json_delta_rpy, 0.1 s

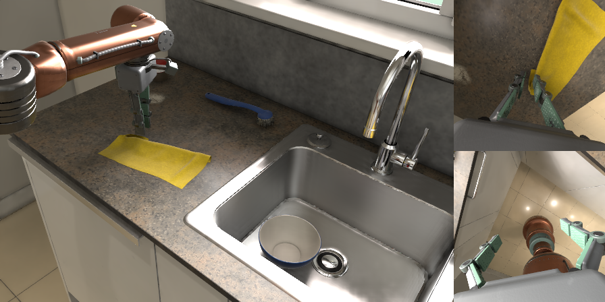R 510 14 1152, 0 0 -100, 0 -100 0, 138. L 334 933 961, -1 4 -100, -37 -93 -4, 22. Camera 443 2 1580, 10 79 -61, 99 -9 4

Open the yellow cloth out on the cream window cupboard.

{"right": {"position": {"x": 0.0, "y": 0.1, "z": 0.0}}, "left": {"position": {"x": -0.2, "y": 0.1, "z": -6.4}}}
